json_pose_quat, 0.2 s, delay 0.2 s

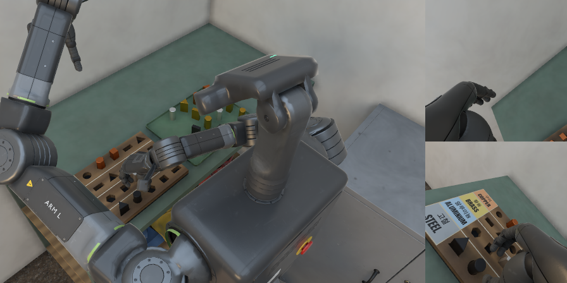R 378 20 85, 0 0 -100, 93 37 0, 38, tips 15 20 124, 24 73 125, 7 73 125, -10 42 60, -22 40 54. L 565 51 454, 0 0 -100, -100 0 0, 96, tips 15 12 123, 21 -106 124, 4 -106 125, -13 -107 122, -28 -104 102. Base. Camera -172 323 992, 44 -49 -75, -69 -72 7
{"right": {"position": [0.378, 0.020, 0.085], "rotation": [0.001, 0.562, 0.827, 0.001], "gripper": 0.038, "thumb": [0.015, 0.020, 0.124], "index": [0.024, 0.073, 0.125], "middle": [0.007, 0.073, 0.125], "ring": [-0.010, 0.042, 0.060], "little": [-0.022, 0.040, 0.054]}, "left": {"position": [0.565, 0.051, 0.454], "rotation": [0.001, 0.707, -0.707, 0.000], "gripper": 0.096, "thumb": [0.015, 0.012, 0.123], "index": [0.021, -0.106, 0.124], "middle": [0.004, -0.106, 0.125], "ring": [-0.013, -0.107, 0.122], "little": [-0.028, -0.104, 0.102]}, "base": [0.000, 0.000, 0.000]}

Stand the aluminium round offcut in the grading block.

{"right": {"position": [0.427, -0.056, 0.095], "rotation": [0.000, 0.620, 0.784, 0.001], "gripper": 0.039, "thumb": [0.016, 0.019, 0.124], "index": [0.024, 0.074, 0.125], "middle": [0.007, 0.074, 0.125], "ring": [-0.010, 0.039, 0.064], "little": [-0.020, 0.039, 0.058]}, "left": {"position": [0.565, 0.050, 0.454], "rotation": [0.000, 0.707, -0.707, 0.000]}}
